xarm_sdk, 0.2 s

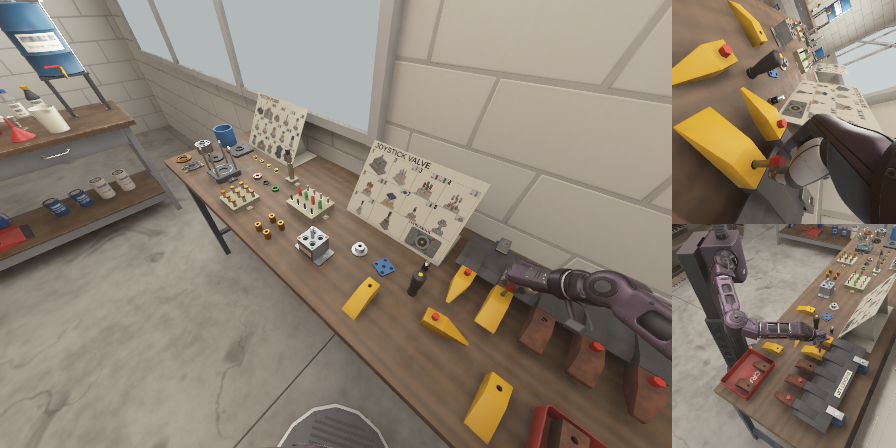R 526 -352 119, 32 -18 -93, 49 87 -1, 6, tips 13 25 105, 13 51 106, 6 37 56, -8 35 50, -18 34 45. Base. Camera 129 16 650, 68 17 -71, 25 -97 0
arm.set_servo_cartesian([525.9, -352.0, 118.5, -179.6, 21.6, 151.1])
arm.set_gripper_position(62)
arm.move_thumb(13.1, 25.2, 104.9)
arm.move_index(13.3, 50.5, 105.9)
arm.move_middle(5.7, 36.9, 56.4)
arm.move_ring(-8.0, 34.9, 50.1)
arm.move_little(-17.6, 34.1, 45.4)
base.move(0.0, 0.0, 0.0)

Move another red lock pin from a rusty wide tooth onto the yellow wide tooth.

arm.set_servo_cartesian([523.8, -351.6, 114.7, -179.6, 21.6, 151.1])
arm.set_gripper_position(0)
arm.move_thumb(14.1, 30.7, 103.3)
arm.move_index(14.1, 44.6, 104.3)
arm.move_middle(5.7, 36.9, 56.6)
arm.move_ring(-8.1, 34.8, 50.1)
arm.move_little(-17.3, 34.1, 45.6)
